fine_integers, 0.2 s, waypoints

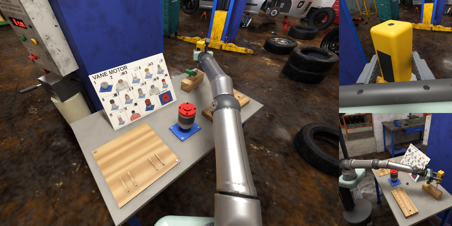R 991 -2 225, 98 6 -18, 6 -100 0, 55. Base. Head 2 45. Camera 14 153 645, 70 3 -71, 4 -100 0
99051,-243,22466,-23817,-636,-19878,5480,0,0,0,378,7884

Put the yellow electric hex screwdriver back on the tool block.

99051,-163,21965,-23804,-644,-19901,4470,1,-6,5,353,7889
